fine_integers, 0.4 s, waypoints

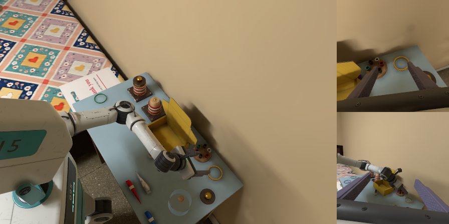R 393 -165 1127, 36 93 -7, 93 -36 0, 128. L 637 132 877, 71 17 -68, 23 -97 -1, 86. Base. Camera 346 -260 1871, 16 56 -81, 98 -18 7
39313,-16512,112672,-15363,-10536,-14333,12800,63683,13179,87734,-27731,-3148,-12126,8604,0,0,0

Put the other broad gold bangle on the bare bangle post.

39385,-16517,112643,-15374,-10521,-14336,12800,69275,11951,85994,-27740,-3147,-12126,8604,-83,0,4
